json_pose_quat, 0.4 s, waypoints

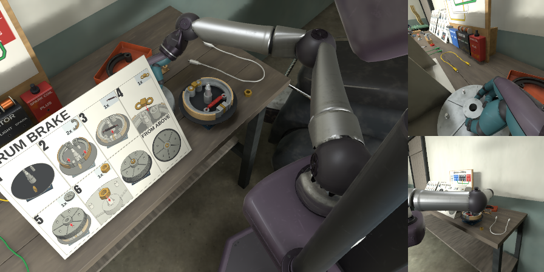R 563 240 58, -53 36 -77, 56 83 0, 23, tips 15 20 124, 15 72 125, 7 44 72, -10 40 64, -21 39 58. Base. Camera -120 406 843, 50 -26 -82, -47 -89 0
{"arm": {"position": [0.563, 0.240, 0.058], "rotation": [0.327, -0.274, -0.899, -0.099], "gripper": 0.023, "thumb": [0.015, 0.020, 0.124], "index": [0.015, 0.072, 0.125], "middle": [0.007, 0.044, 0.072], "ring": [-0.010, 0.040, 0.064], "little": [-0.021, 0.039, 0.058]}, "base": [0.000, 0.000, 0.000]}

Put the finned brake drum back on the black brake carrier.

{"arm": {"position": [0.563, 0.239, 0.070], "rotation": [0.323, -0.273, -0.900, -0.101], "gripper": 0.009, "thumb": [0.018, 0.050, 0.115], "index": [0.020, 0.040, 0.114], "middle": [0.007, 0.044, 0.067], "ring": [-0.010, 0.040, 0.060], "little": [-0.020, 0.040, 0.055]}}
